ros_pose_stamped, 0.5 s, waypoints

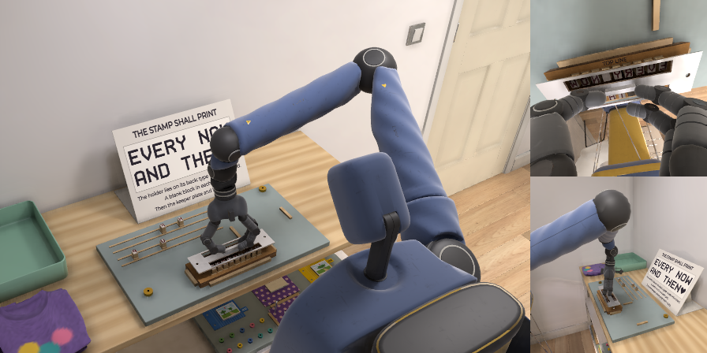R 610 -30 83, -19 -4 -98, -22 -97 8, 36, tips 0 -30 159, 15 33 162, -15 23 158. Base. Camera -498 650 1310, 66 -46 -60, -54 -84 6
pose: {position: {x: 0.6096, y: -0.0304, z: 0.0826}, orientation: {x: 0.989, y: -0.114, z: -0.091, w: 0.029}}
gripper: {position: 0.0361}
thumb: {thumb_x: 0.0000, thumb_y: -0.0305, thumb_z: 0.1591}
index: {index_x: 0.0152, index_y: 0.0331, index_z: 0.1616}
middle: {middle_x: -0.0152, middle_y: 0.0232, middle_z: 0.1581}
base: {forward: 0.0000, left: 0.0000, turn_left: 0.000}

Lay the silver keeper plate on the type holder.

pose: {position: {x: 0.6088, y: -0.0312, z: 0.0789}, orientation: {x: 0.989, y: -0.110, z: -0.092, w: 0.029}}
gripper: {position: 0.0216}
thumb: {thumb_x: 0.0000, thumb_y: -0.0235, thumb_z: 0.1560}
index: {index_x: 0.0152, index_y: 0.0227, index_z: 0.1578}
middle: {middle_x: -0.0152, middle_y: 0.0237, middle_z: 0.1580}
base: {forward: -0.0001, left: 0.0000, turn_left: 0.000}
